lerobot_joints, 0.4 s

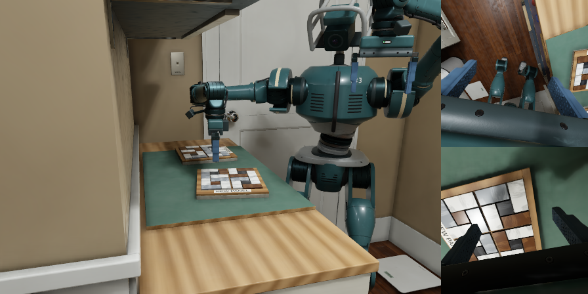R joints 69 80 -62 116 -91 98 -77, 375 -376 101, 0 0 -100, -93 -38 0, 110. L joints 133 18 -111 72 -50 98 -131, 481 96 335, 0 0 -100, 0 -100 0, 110. Torso joints 352. Base. Camera 1366 -12 398, -91 -32 -25, -33 95 -1
{"right_j1.pos": 68.8, "right_j2.pos": 79.8, "right_j3.pos": -62.4, "right_j4.pos": 116.2, "right_j5.pos": -90.6, "right_j6.pos": 97.6, "right_j7.pos": -76.7, "right_grip.pos": 100, "left_j1.pos": 133.1, "left_j2.pos": 18.1, "left_j3.pos": -110.9, "left_j4.pos": 71.6, "left_j5.pos": -50.0, "left_j6.pos": 98.4, "left_j7.pos": -131.2, "left_grip.pos": 100, "t1.pos": 352.1, "forward.pos": 0.0, "left.pos": 0.0, "turn_left.pos": 0.0}

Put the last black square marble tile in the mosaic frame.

{"right_j1.pos": 70.6, "right_j2.pos": 93.0, "right_j3.pos": -58.3, "right_j4.pos": 127.2, "right_j5.pos": -81.9, "right_j6.pos": 99.3, "right_j7.pos": -77.0, "right_grip.pos": 100, "left_j1.pos": 133.0, "left_j2.pos": 18.1, "left_j3.pos": -111.0, "left_j4.pos": 71.5, "left_j5.pos": -50.0, "left_j6.pos": 98.4, "left_j7.pos": -131.3, "left_grip.pos": 100, "t1.pos": 352.0, "forward.pos": 0.0, "left.pos": 0.0, "turn_left.pos": 0.0}
